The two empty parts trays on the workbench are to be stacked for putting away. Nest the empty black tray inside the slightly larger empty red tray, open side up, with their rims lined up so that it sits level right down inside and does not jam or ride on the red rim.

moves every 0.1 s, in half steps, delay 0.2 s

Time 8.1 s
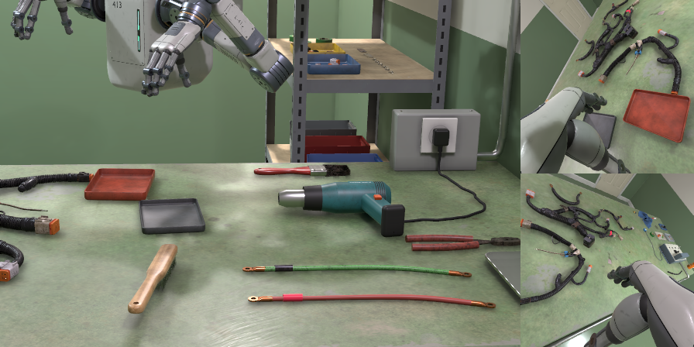C516 R381562736500600499436500423096t515488623i521606624m504606625r487607622l472604602e345523799 L451587708500600501564499577096t515512623i521394624m504394625r487393622l472396602e507585751

hold
Lt500501499i500498499
Lt500508497i500491496m500495498r500498499
Lt499515492i500484491m500490494r500492495l499495497
Lt501520487i500479485m500482487r500485490l499489492
Lt501517487i500484488m500482486r500483488l498483485
Lt500510491i500490490
Li500495494m500493494r500492494
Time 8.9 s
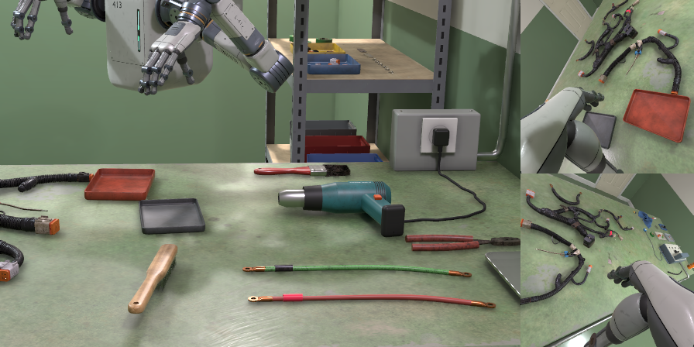C516 R381562736500600499436500423096t515488623i521606624m504606625r487607622l472604602e345523799 L451587708500600501564499577096t515526616i521380618m504383619r487385617l471391599e507585751

Lt499501498m500497498r500494495l500496495
Lt500499501i500501501m500500501r500498499l500498498
L512504486501502498500t500495504i500504504m500505504r500504503l501501501
L531512463505504496500t500495505m500505505
L551524445508506496500t500497502i500501500m500501500
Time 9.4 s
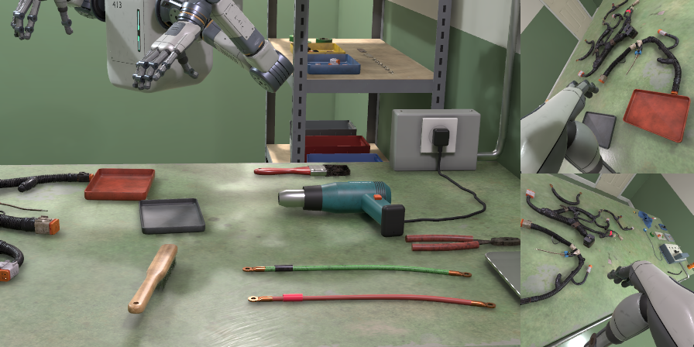C516 R381562736500600499436500423096t515488623i521606624m504606625r487607622l472604602e345523799 L451587708500600501564499577096t515536607i521371607m504370609r487370606l470378587e507585751

L560536434509508494500t500493504i500504502m500502500
L562548431510510492500t500499500i500501501m500501501
L561556430510510492500t500496502i500504503m500503502
L557566435508510491500t500492504i500505503m500504502
L553576441508510491500t500502499i500500501m500500501
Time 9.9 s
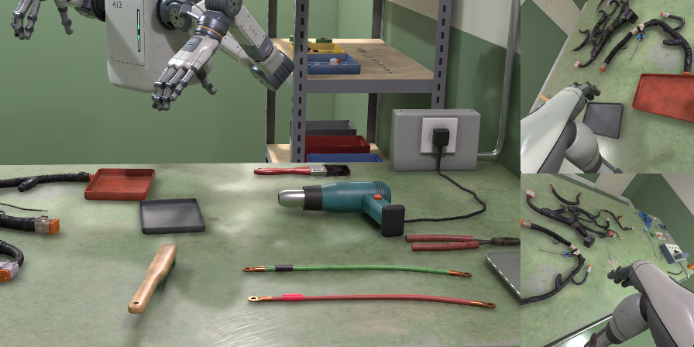C516 R381562736500600499436500423096t515488623i521606624m504606625r487607622l472604602e345523799 L463595694505600508569491572096t515528613i521376611m504375612r487375609l471380589e507583751

L542578451508508491500t500502499i500499500m500499500
L529576464505508492500t500499501i500501501m500501501
L517568478504508493500t500503499i500499499m500499500
L509560489503506495500m500499500e499494494
L504540493502502497500e499496497
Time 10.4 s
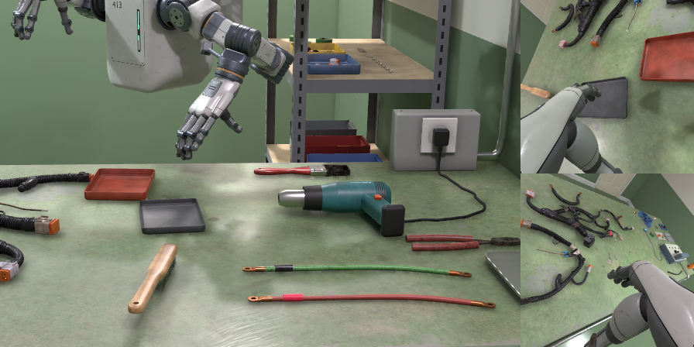C516 R381562736500600499436500423096t515488623i521606624m504606625r487607622l472604602e345523799 L476614680513598516574479564096t515527613i521378614m504376614r487375609l471380589e507579747

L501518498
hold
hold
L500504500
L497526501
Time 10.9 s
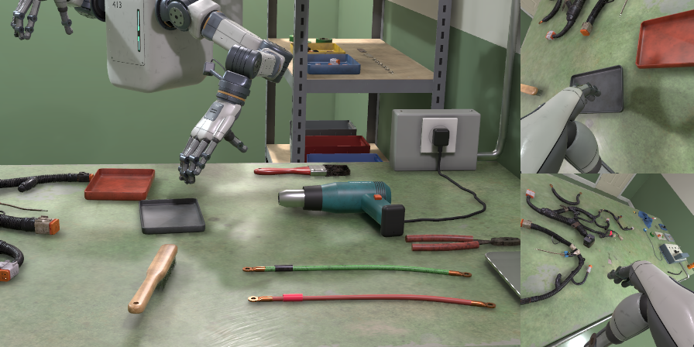C516 R381562736500600499436500423096t515488623i521606624m504606625r487607622l472604602e345523799 L478623679516597518575476562096t515530612i521376612m504376614r487375609l471380589e506579746

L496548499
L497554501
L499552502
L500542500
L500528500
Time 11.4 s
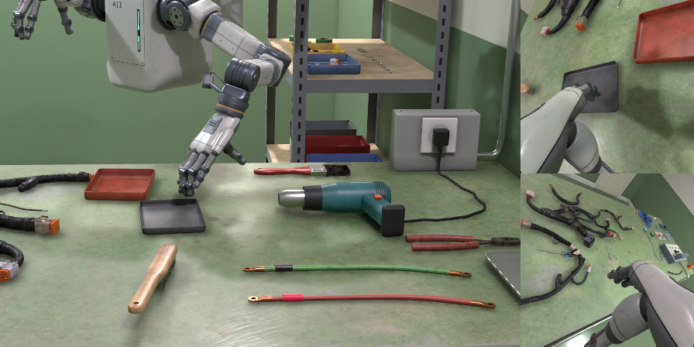C516 R381562736500600499436500423096t515488623i521606624m504606625r487607622l472604602e345523799 L477631679516597518575476562096t515530612i521376612m504376614r487375609l471380589e505582746

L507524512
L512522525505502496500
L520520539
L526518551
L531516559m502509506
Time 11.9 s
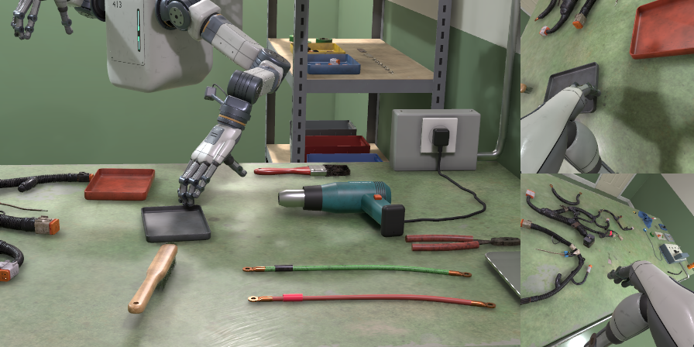C516 R381562736500600499436500423096t515488623i521606624m504606625r487607622l472604602e345523799 L477636679514598515575480563096t515530612i521376612m503371610r487375609l471380589e505585749

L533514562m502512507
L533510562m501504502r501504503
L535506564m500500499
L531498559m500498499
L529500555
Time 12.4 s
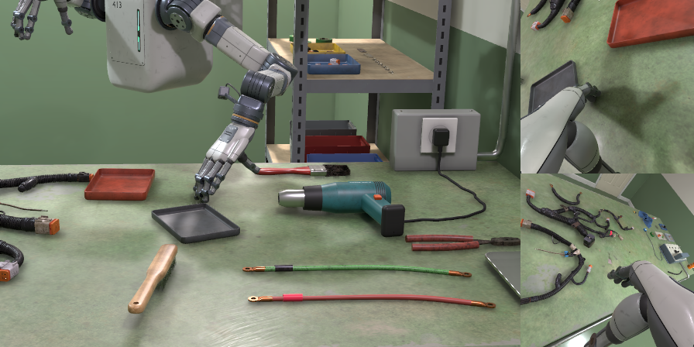C516 R381562736500600499436500423096t515488623i521606624m504606625r487607622l472604602e345523799 L485638694515597516575478562096t515531612i521376612m504377615r487374609l471380589e510589763

L526500548e511498545
L523500541
L518500531
L513498520
L504484508
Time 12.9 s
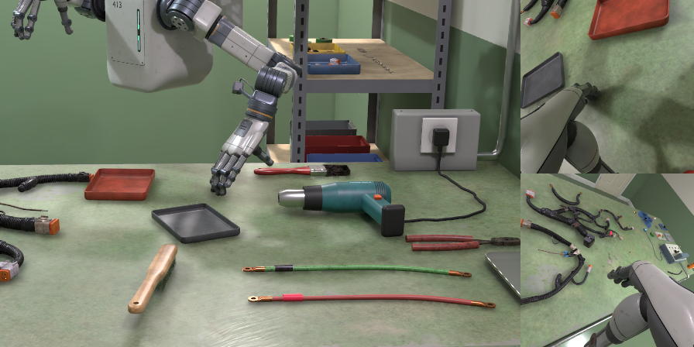C516 R381562736500600499436500423096t515488623i521606624m504606625r487607622l472604602e345523799 L492638708516597518575476562096t515530612i521376612m504375614r487375610l471380589e513590777

L498468496500502500500
L489456483497514505500
L482450469492526512500
L472456448491530513500
L462468430493532514500
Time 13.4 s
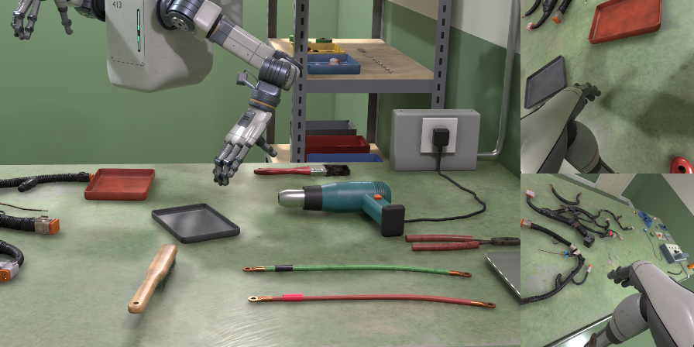C516 R381562736500600499436500423096t515488623i521606624m504606625r487607622l472604602e345523799 L493632709516597516578478559096t515531612i521376612m504375614r487375610l471380589e514589777

L456480421493530514500
L457488419494526513500
L460496423495522511500
L465500434495520511500
L473506446495520511500
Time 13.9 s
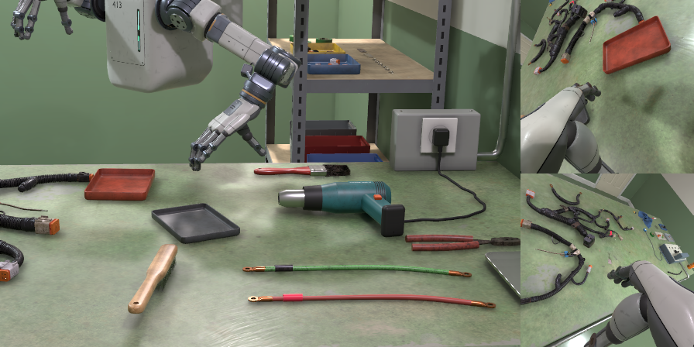C516 R381562736500600499436500423096t515488623i521606624m504606625r487607622l472604602e345523799 L483624690506600507593492536096t515531612i521376612m504375614r487375610l471380589e511583757

L481508459495520511500
L489506476497514508500e484480470
Le495492489
L500502500
hold
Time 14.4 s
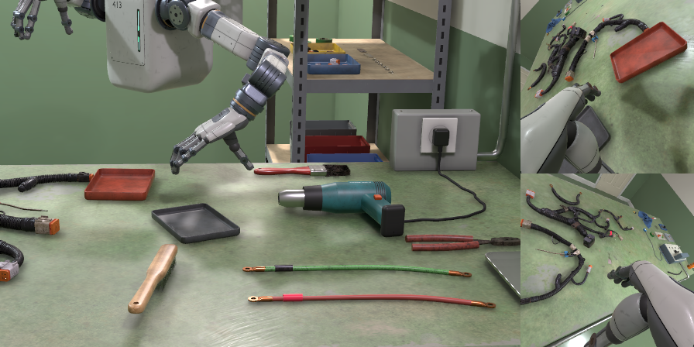C516 R381562735500600499436500423096t515488623i521606624m504606625r487607622l472604602e345523799 L476625677497600503598502518096t515531612i521376612m504375614r487375610l471380589e504576742

hold
L500500500
L500500500500498500500
L503500499503492495500e499506502
L506502499508484488500e494514501
L509502494510474485500e490520501
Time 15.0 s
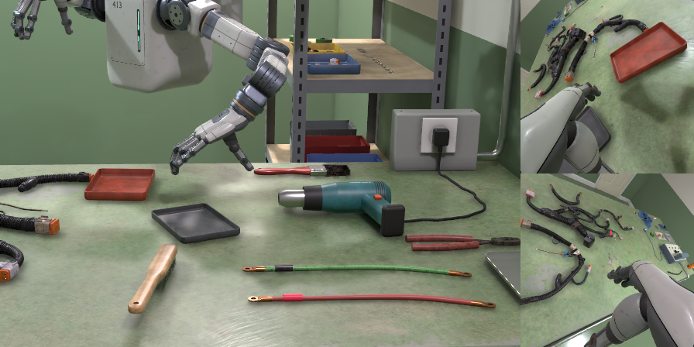C516 R381562736500600499436500423096t515488623i521606624m504606625r487607622l472604602e345523799 L476625677497600503598502519096t515531612i521376612m504375614r487375610l471380589e504576742

L513500492510466481500e488522500
L515496488510460481500e487524498
L517492485508456481500e485524497
L518490483504456483500e485522497
L517490485502460487500e487518498
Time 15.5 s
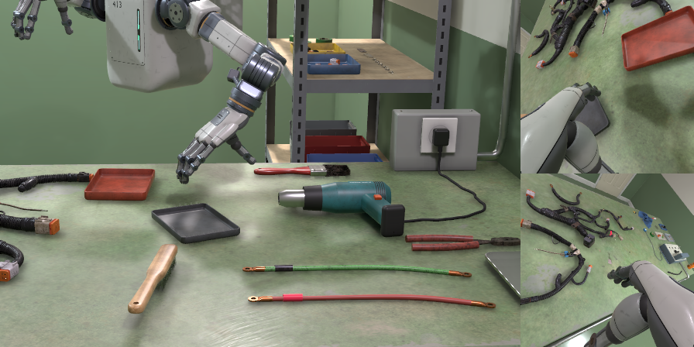C516 R381562736500600499436500423096t515488623i521606624m504606625r487607622l472604602e345523799 L479625676510599513589486543096t515531612i521376612m504375614r487375610l471380589e502581742

L514492490501470491500e489514498
L508494496501482496500e494508498
L501498498
hold
hold
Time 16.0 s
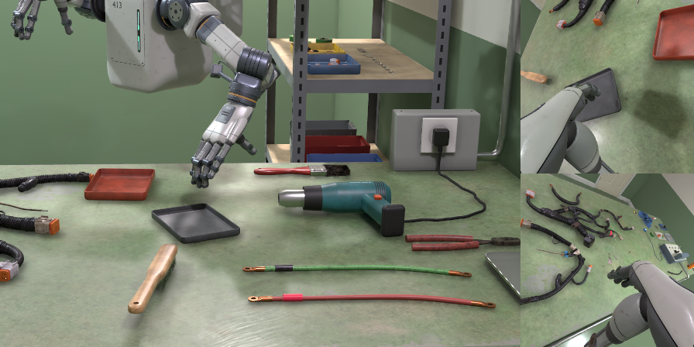C516 R381562736500600499436500423096t515488623i521606624m504606625r487607622l472604602e345523799 L483623673515597519570476568096t515531612i521376612m504375614r487375610l471380589e499585741

L500526500
L500550500
L499560502
L497552501
L500540500
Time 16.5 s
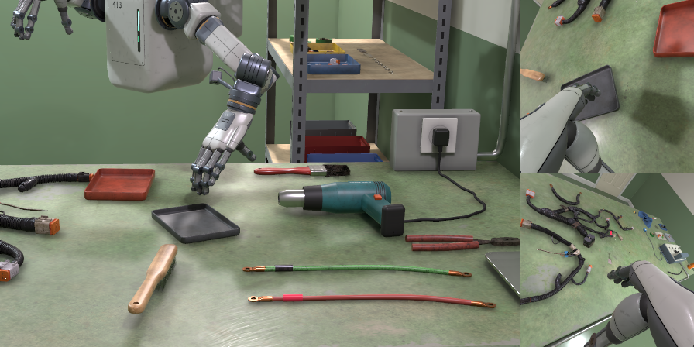C516 R381562736500600499436500423096t515488623i521606624m504606625r487607622l472604602e345523799 L483628673515597519569476568096t515531612i521376612m504375614r487375610l471380589e498587742

L500528500
L501514513
L501506527
L502504544
L503504557
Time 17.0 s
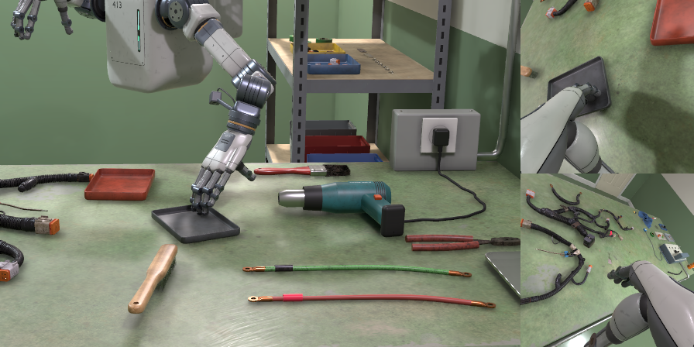C516 R381562736500600499436500423096t515488623i521606624m504606625r487607622l472604602e345523799 L483637673514597519570477568096t515531612i521376612m504375613r487375610l471380589e497591744

L505504565m501502501
L506504571
L507502574m501503501
L505502575
L504502567
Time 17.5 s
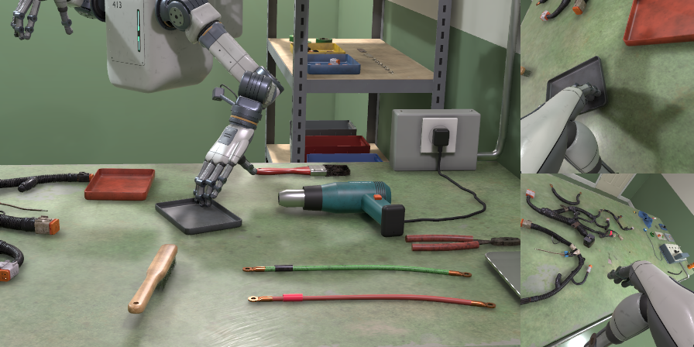C516 R381562736500600499436500423096t515488623i521606624m504606625r487607622l472604602e345523799 L484638688514597518569477568096t515531612i521376612m504374613r487375610l471380589e502597758

L503502557
L504502545m500502501
L502500533
L500488514
L499470497503502499500
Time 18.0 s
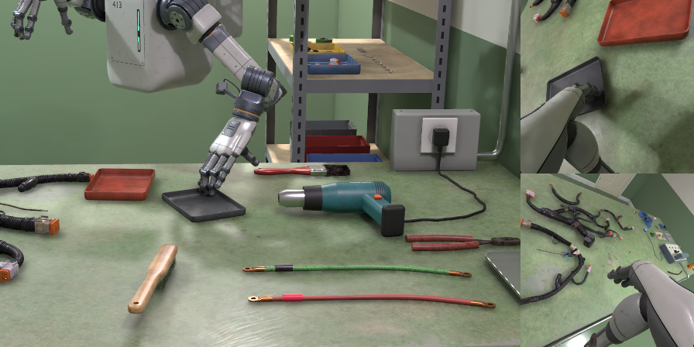C516 R381562736500600499436500423096t515488623i521606624m504606625r487607622l472604602e345523799 L485637704514597518569477568096t515531612i521376612m504376613r487375610l471380589e503601773

L496454481497508505500m500499500
L493448467491514511500
L486456445490518512500
L481466423490520512500
L479478412490518512500
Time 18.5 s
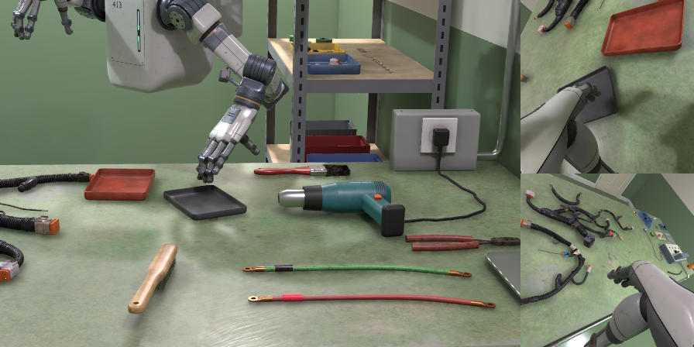C516 R381562736500600499436500423096t515488623i521606624m504606625r487607622l472604602e345523799 L484629702512598515574481565096t515531612i521376612m504376614r487375610l471380589e505599770

L479488412492514512500
L479496419493512510500
L482500429492512509500
L486506441491512511500
L491510456492512512500
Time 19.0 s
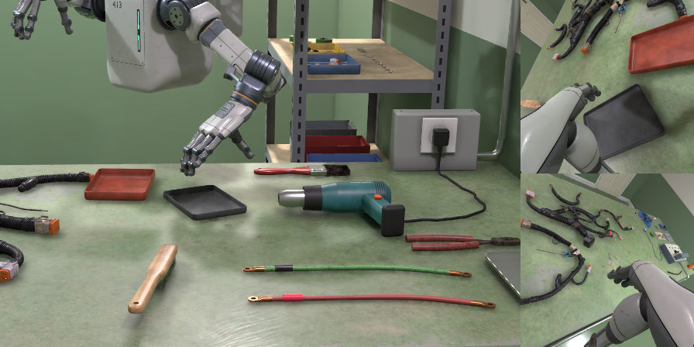C516 R381562736500600499436500423096t515488623i521606624m504606625r487607622l472604602e345523799 L478624680503600507584494553096t515531612i521376612m504376614r487375610l471380589e502591750

L495508475496508507500
hold
hold
hold
L499522494
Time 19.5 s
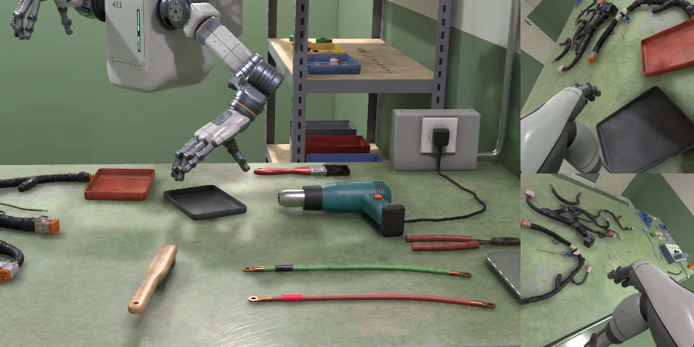C516 R381562736500600499436500423096t515488623i521606624m504606625r487607622l472604602e345523799 L476625670496600502589502546096t515531612i521376612m504376614r487375610l471380589e498587742

L498542492500498500500
L499554494
L499558497
L498552499
L500544500
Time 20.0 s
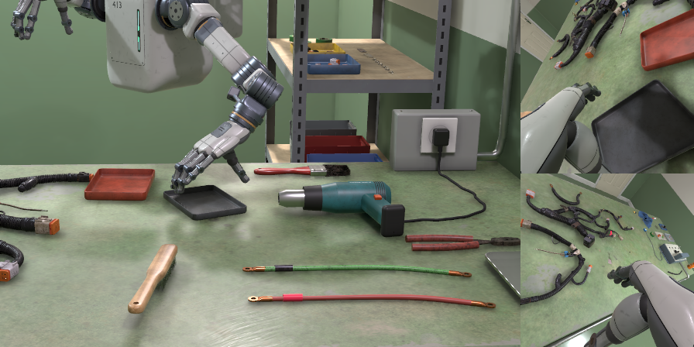C516 R381562736500600499436500423096t515488623i521606624m504606625r487607622l472604602e345523799 L476633669496600502588503547096t515531612i521376612m504376614r487375610l471380589e496589741

L500534500
L500524500
L500510500
hold
hold
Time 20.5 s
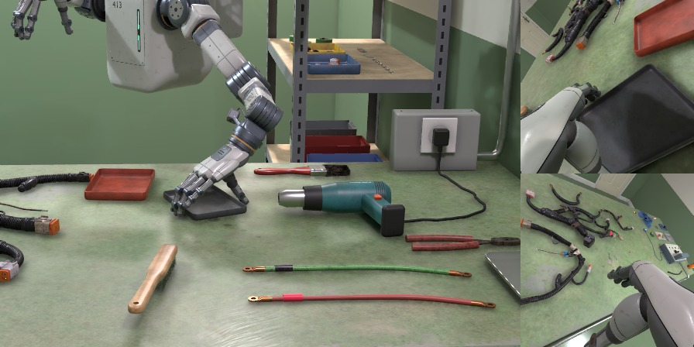C516 R381562736500600499436500423096t515488623i521606624m504606625r487607622l472604602e345523799 L475643669496600502588503547096t515531612i521376612m504376614r487375610l471380589e493591741

L500500500t500495503i500506504m500506504r500506505l501504504
L500498500t500489507i500512508m500512508r500512509l501510509
L500498500t500488507i500511508m500512508r500513508l501510509
L501500503t500490506i500511507m500514508r500514507l500511508
Lt500496503i500502502m500511505r500504502l500507505
Lt500498500i500503500m500503499r500501500l500502501
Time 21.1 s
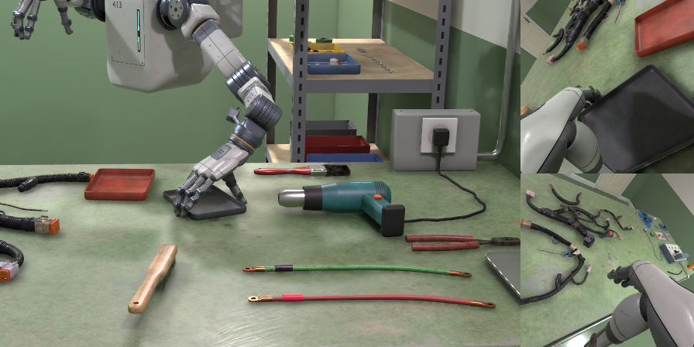C516 R381562736500600499436500423096t515488623i521606624m504606625r487607622l472604602e345523799 L475642668496600501588503547096t515526616i521385619m504382619r487386618l472388597e493591741

Lt500488504i500507502m500504499r500501500
Lt500480507i500511503m500506500r501502501
Lt500482506
L500506500t500478506i500514504m500509503r500503501l500503502
L500498500t500477506i499516506m500510504r500505501l500504503
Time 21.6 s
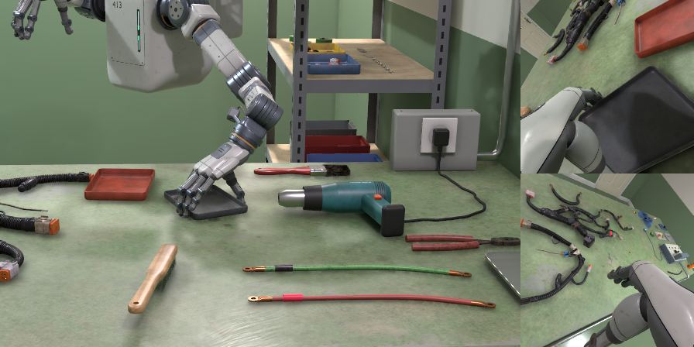C516 R381562736500600499436500423096t515488623i521606624m504606625r487607622l472604602e345523799 L475642669496600501588503547096t515523618i521389621m504386620r487389619l472393600e493591741

L499486502
L498468503t499480505i499518506m500508503
L495448504t497480505i500519506
L483436508497504501500
L468432515497510501500
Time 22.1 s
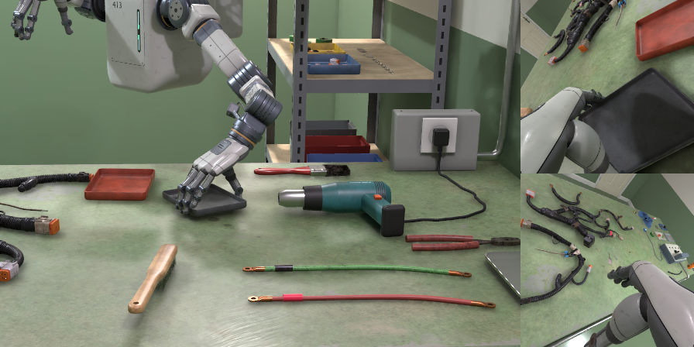C516 R381562735500600499436500423096t515488623i521606624m504606625r487607622l472604602e345523799 L475639669496600502588503547096t517519619i521387621m504389623r487389619l472397603e494591742

L444442528497516501500
L423458540496520502500
L412476547495524504500t497481504i499520506
L407486547495526504500
L406494548495526504500
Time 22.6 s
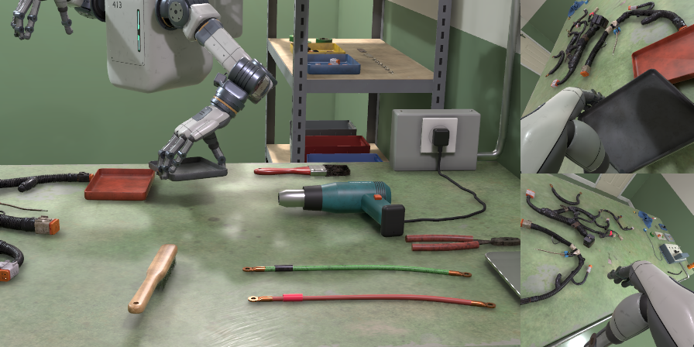C516 R381562736500600499436500423096t515488623i521606624m504606625r487607622l472604602e345523799 L464623675496600499593504537096t516519620i521387621m504388623r487388619l472397603e497591744

L407498547495526504500t496482504m501508502
L412502543495524504500
L420504538495522504500
L432506534495520504500
L441508531498516503500
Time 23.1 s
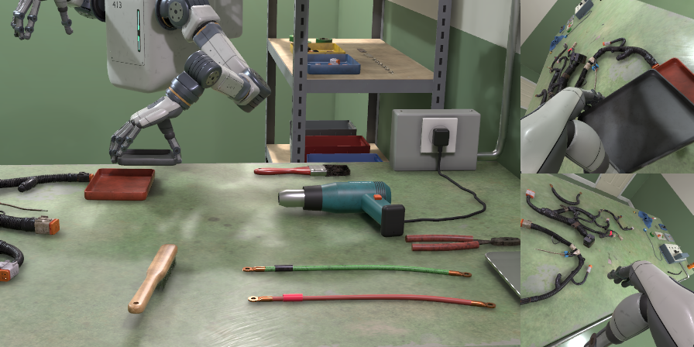C516 R381562736500600499436500423096t515488623i521606624m504606625r487607622l472604602e345523799 L439622687493600495599508514096t516519620i521387621m504388623r487388619l472397603e493596746

L457514522499512502500t496482504m502507501r501507502
L472518513499508502500
L486512507
hold
hold
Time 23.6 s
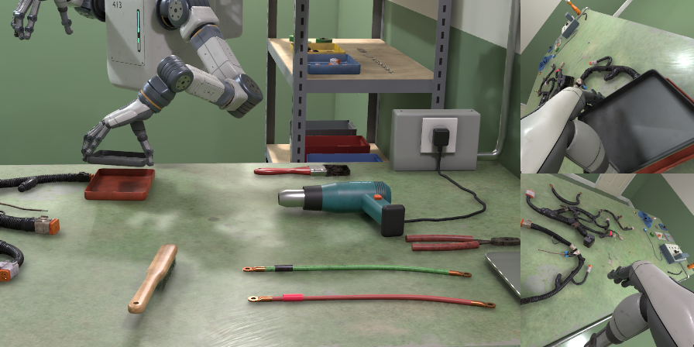C516 R381562736500600499436500423096t515488623i521606624m504606625r487607622l472604602e345523799 L425625694490599493600510500096t515519620i521387621m504388623r488388619l472397603e489599745

hold
L502510501502502501500t497483504i499521506r500508503
L502518501503502502500
L502520501
L500518500r500509503
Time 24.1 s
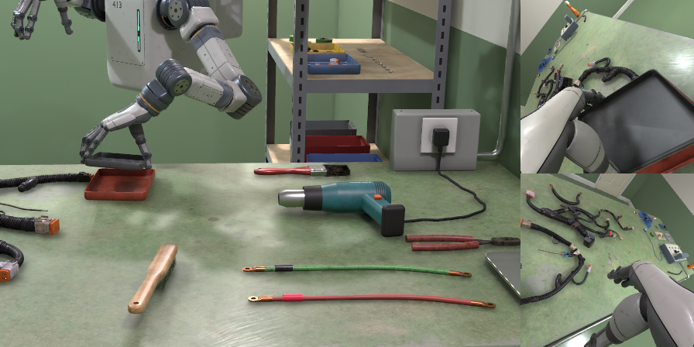C516 R381562736500600499436500423096t515488623i521606624m504606625r487607622l472604602e345523799 L424627694489599494599511499096t515519620i522387621m505388622r488388619l472397603e488600746

L500518500501500498500
L501518498
L504514501t498483503m500507501r500510503
L508512503
L502510504499500497500
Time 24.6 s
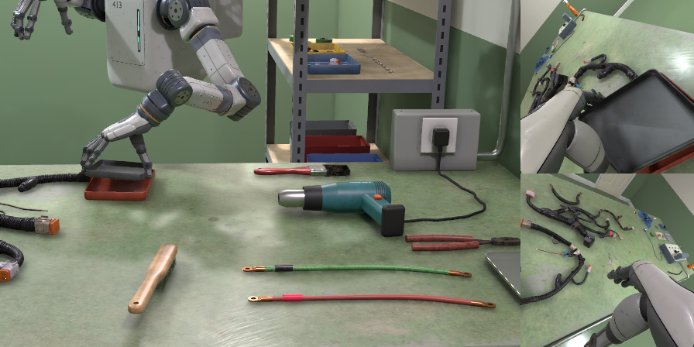C516 R381562736500600499436500423096t515488623i521606624m504606625r487607622l472604602e345523799 L425632694489599495599511499096t515519620i522387621m505388622r488389620l472397603e488601747

L498512503500498493500
L495514504501498491500
L496512502501498491500t496485503i499522506r500511503
hold
hold
